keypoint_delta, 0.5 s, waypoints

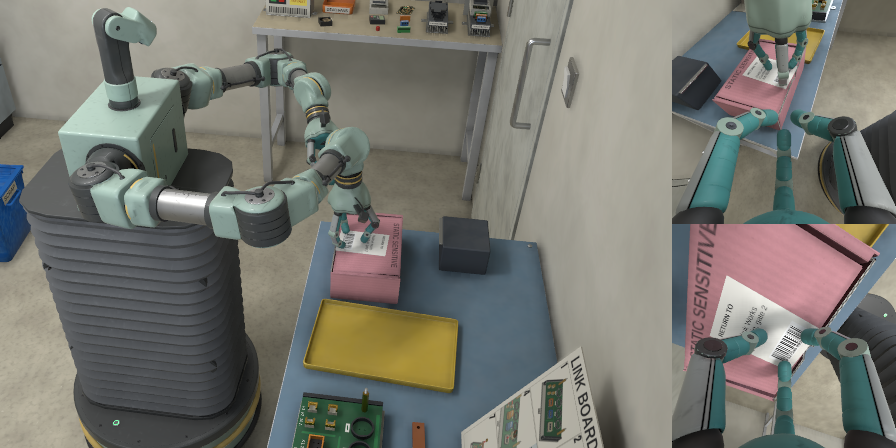R 59 965 1180, 7 100 -1, -98 7 19, 44, tips 0 -30 146, 26 15 147, -26 16 146. L 13 906 1333, 22 55 -81, -81 -36 -46, 18, tips 0 17 146, 14 -8 147, -15 -9 146. Base. Camera 1055, 2 62 78, 100 -3 0

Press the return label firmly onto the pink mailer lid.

R501481497533498494469503507t500487500i517510500m482507500 L501501500472487484528511516t500521500i519490500m483490500 B500500500
